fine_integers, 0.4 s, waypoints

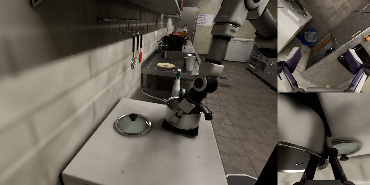R 541 -347 74, 15 -38 -91, 93 37 0, 5. L 565 247 460, 0 0 -100, 0 100 0, 96. Camera 1008 78 482, -47 -77 -42, -86 50 4
54147,-34660,7445,15547,22968,-3264,542,56533,24726,46023,-1,-31386,-8,9598

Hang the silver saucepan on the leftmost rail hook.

53966,-34710,6996,15577,22995,-3288,4938,56373,24803,46084,-1,-31404,0,9600
